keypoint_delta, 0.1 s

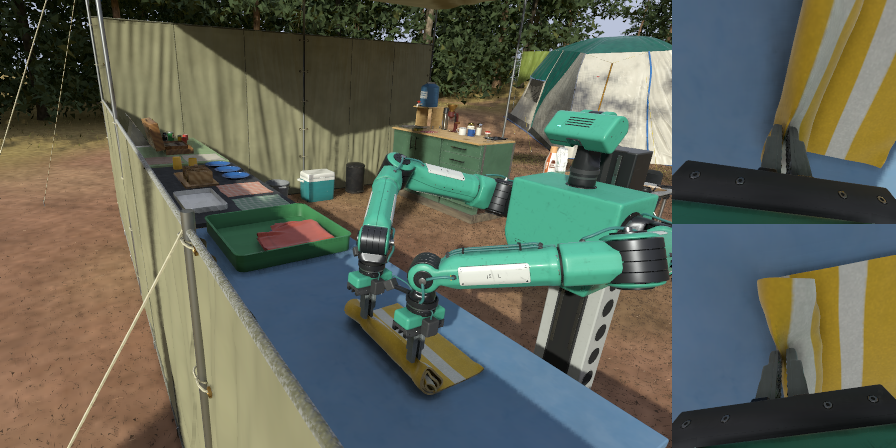R 100 597 945, -4 100 -3, 86 4 51, 7. L 195 597 773, -3 100 -3, 86 4 51, 6. Base. Camera 670, 1 34 94, 100 -3 0

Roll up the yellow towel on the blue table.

R513495507473492485465499480 L512495508468500479476494484 B500500500
